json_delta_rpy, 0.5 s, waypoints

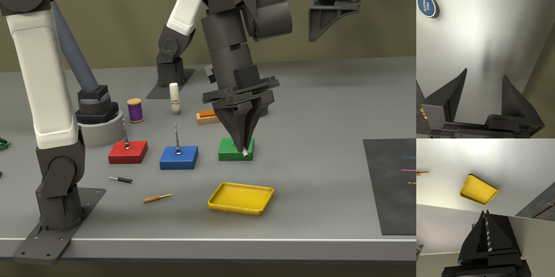R 331 -206 944, 24 -26 -93, 79 61 3, 6. L 398 295 971, -4 -5 -100, 2 100 -5, 75. Camera 517 -1046 1362, -25 87 -42, 97 23 -9

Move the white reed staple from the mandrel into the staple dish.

{"right": {"position": {"x": 0.9, "y": -19.2, "z": -30.2}, "rotation": {"roll": -7.5, "pitch": -6.0, "yaw": 0.0}, "grip": 0.00}}
